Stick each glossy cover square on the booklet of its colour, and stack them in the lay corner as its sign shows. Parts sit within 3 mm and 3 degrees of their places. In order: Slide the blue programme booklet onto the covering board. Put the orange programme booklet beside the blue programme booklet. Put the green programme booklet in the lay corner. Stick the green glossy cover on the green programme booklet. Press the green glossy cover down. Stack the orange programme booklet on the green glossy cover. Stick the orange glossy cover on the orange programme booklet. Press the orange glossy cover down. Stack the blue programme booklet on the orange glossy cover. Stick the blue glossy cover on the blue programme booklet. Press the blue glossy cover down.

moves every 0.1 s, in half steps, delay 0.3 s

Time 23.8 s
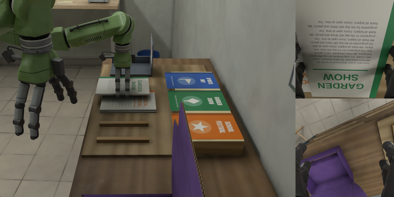C530 R445595395500600500534500594126t518426647i518574647m482574647r482426647e373557407 L476649533499600500497500600126t518580642i518420643m482420643r482581642e400594516

L498498603
L499500597
L499498587t500492503m500509504
L499498562
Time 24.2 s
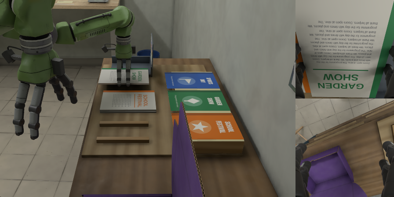C530 R445595395500600500534500594126t518426647i518574647m482574647r482426647e373557407 L475649556500600500498500600126t518580642i518420643m482420643r482581642e403592526

L498498538
L498496516
L498494502500500500500
hold
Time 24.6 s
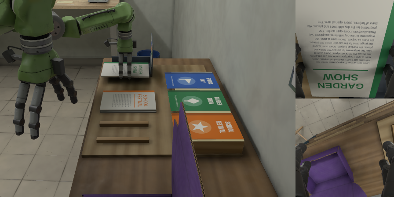C530 R445595395500600500534500594126t518426647i518574647m482574647r482426647e373557407 L476650573500600500498500600126t518580643i518420642m482420643r482580643e407588535

L498496498
hold
L500502498
L502508498
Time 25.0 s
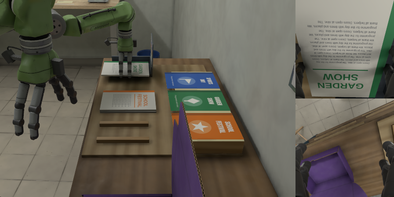C530 R445595395500600500534500594126t518426647i518574647m482574647r482426647e373557407 L476650574500600500498500600126t518580643i518420642m482419643r482580643e408587537

L506512499
L506514499502500498500
L504510499
L500506498t500494503i500508504m500507503r500491504
Lt500498501i500503501m500502501r500497501e508510503
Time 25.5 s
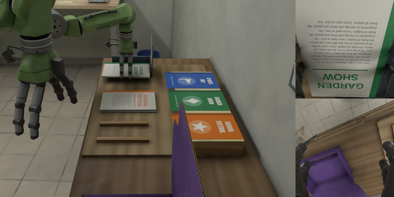C530 R445595395500600500534500594126t518426647i518574647m482574647r482426647e373557407 L477652574499600500498500600126t518580643i518420642m482419643r482580643e409587537

Lt500501500i500500499m500499500r500501500
Lt500501499i500499499m500499499r500501499e505506505
Lt500502499i500498499m500498499r500502499
Lt500503498i500497499m500498498r500503498
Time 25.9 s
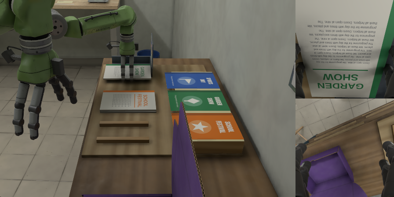C530 R445595395500600500534500594126t518426647i518574647m482574647r482426647e373557407 L478653574500600501497499600126t518580643i518419642m482419643r482580643e409588537

Lt500504497i500497498m500496497r500504497
L498498500t500504497i500499499m500497498r500504497
hold
Lm500499499r500501499
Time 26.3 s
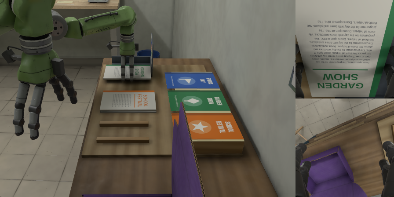C530 R445595395500600500534500594126t518426647i518574647m482574647r482426647e373557407 L478653574500600501497499600126t519582641i518417641m482417641r482582641e409589537

Li500498499m500499499
L496492497506500501500r500501500
L497488495514500500500
L497482493522500499500
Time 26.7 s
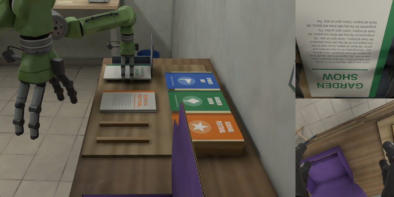C530 R445595395500600500534500594126t518426647i518574647m482574647r482426647e373557407 L478654574500600501497499600126t519586638i518416640m482414639r482586639e409589537

L497478493530500501500
L498478500528500502500t500501500
L497482508522500501500
L497490522512500500500
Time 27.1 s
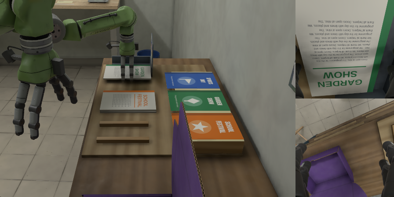C530 R445595395500600500534500594126t518426647i518574647m482574647r482426647e373557407 L478651574500599512497488599126t519586638i518414639m482413639r482587639e408591534

L495498532i500499500
L497500534502500500500
L496498528i500501500
L497498520
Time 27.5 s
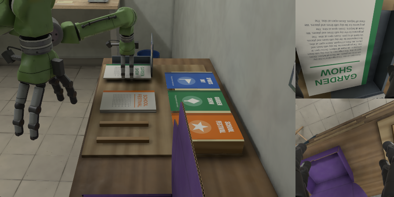C530 R445595395500600500534500594126t518426647i518574647m482574647r482426647e373557407 L478648577500597525498475597126t519587638i518413638m482413638r482587639e407593530

L496498512
Li500501501
hold
Lm500502501
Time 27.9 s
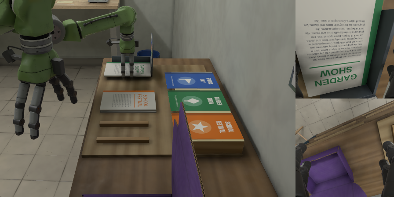C530 R445595395500600500534500594126t518426647i518574647m482574647r482426647e373557407 L478649582499597525498475597126t519587638i518412638m482412638r482587639e408591533

Li500502501
hold
L499498494i500502501
L498496490
L498492490m500501501
L498484490i500499500
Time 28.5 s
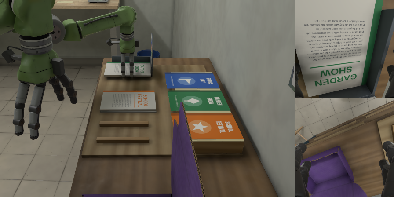C530 R445595395500600500534500594126t518426647i518574647m482574647r482426647e373557407 L478649582499597526498474597126t519587638i518413638m482413638r482587639e408591533

L498468486m500499500
L497454479498498500500
L500446472495492495500
L502446462493488491500t500497502i500505503m500504502r500497502
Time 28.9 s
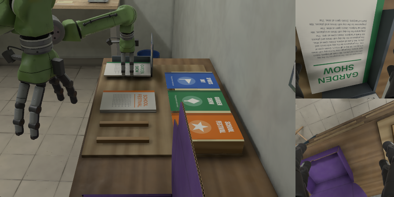C530 R445595395500600500534500594126t518426647i518574647m482574647r482426647e373557407 L478647581499597526498474597126t519587638i518413639m482414639r482587639e408591532

L504460446488480486500t500491506i500511506m500510506r500491506
L508474434482472483500t500488508i500514508m500513508r500487508
L509484427477466480500t500489506i500513505m500511506r500487506
L512488423475464476500t500490503i500511503m500512503r500487503
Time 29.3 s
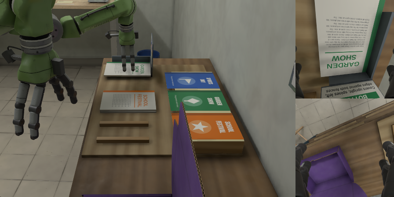C530 R445595395500600500534500594126t518426647i518574647m482574647r482426647e373557407 L479636574503597523490478597126t519586639i518415640m482414640r482586639e407589530

L512492421475464476500t500492501i500510501m500512501r500488501
L514492421477464476500i500512500m500512500r500488500
L520494424477464476500t500497500i500512500m500512500r500488500
L524498425475464476500t500495500i500512500m500512500r500488500
